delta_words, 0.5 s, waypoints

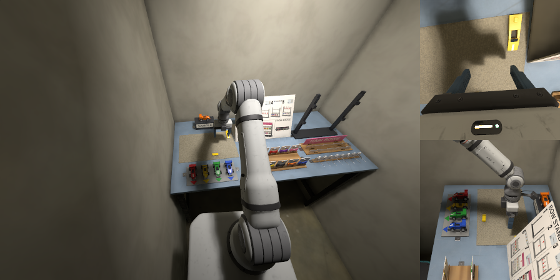R 81 691 678, -1 100 -2, 100 1 9, 84. Base. Head -3 48. Camera 1563, 0 74 67, 100 0 0

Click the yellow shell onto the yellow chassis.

R right 26 down 25 away 66 tipaway 1 cw 1
